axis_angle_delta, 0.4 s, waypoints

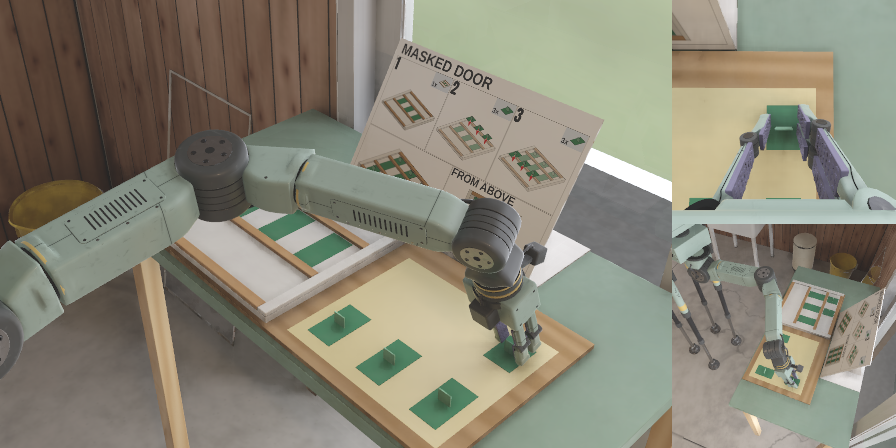R 905 -175 36, 37 8 -93, 23 -97 0, 34. Camera 273 -821 854, 39 72 -58, 88 -48 -1

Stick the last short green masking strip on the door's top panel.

position: 0.0 0.1 0.0; gripper: 0.0
